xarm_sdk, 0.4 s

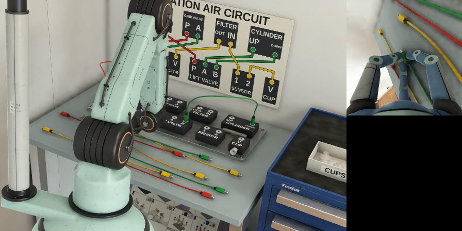R 320 187 15, 11 81 -57, -8 -57 -82, 15, tips 0 -15 146, 14 5 145, -15 5 145. Base. Camera -994 -445 934, 84 24 -49, 30 -95 6
arm.set_servo_cartesian([319.7, 187.3, 15.3, -125.0, 0.0, -7.9])
arm.set_gripper_position(87)
arm.move_thumb(0.0, -15.3, 146.2)
arm.move_index(14.3, 5.0, 145.4)
arm.move_middle(-14.7, 5.1, 145.2)
base.move(0.0, 0.0, 0.0)

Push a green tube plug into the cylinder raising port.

arm.set_servo_cartesian([320.2, 188.5, 12.0, -125.1, 0.0, -7.9])
arm.set_gripper_position(51)
arm.move_thumb(0.0, 5.0, 133.6)
arm.move_index(-14.0, -7.2, 125.0)
arm.move_middle(14.1, -7.6, 125.7)
base.move(-0.1, -0.1, 0.0)
